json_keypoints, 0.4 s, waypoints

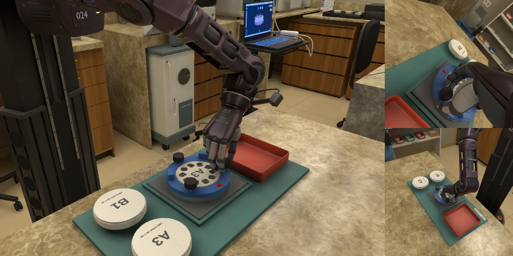R 550 -139 65, 1 1 -100, -23 -97 -1, 32, tips 13 17 104, 20 62 105, 6 61 105, -8 34 55, -18 33 50. Base. Camera 699 -678 427, -34 82 -45, 92 39 0
{"arm": {"points": [549.4, -140.9, 185.2, 556.0, -113.9, 65.6, 544.2, -164.6, 64.8], "thumb": [12.6, 16.9, 104.3], "index": [20.3, 62.0, 105.1], "middle": [5.6, 61.2, 104.8], "ring": [-8.2, 34.1, 55.3], "little": [-17.9, 32.9, 49.9]}, "base": [0.0, 0.0, 0.000]}

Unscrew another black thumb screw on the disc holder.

{"arm": {"points": [549.5, -141.0, 185.5, 555.1, -117.8, 65.7, 545.1, -161.6, 65.2], "thumb": [12.6, 21.9, 104.3], "index": [20.3, 53.0, 105.1], "middle": [5.6, 57.2, 104.8], "ring": [-8.2, 34.4, 55.4], "little": [-17.9, 33.0, 49.7]}, "base": [0.1, -0.1, 0.000]}
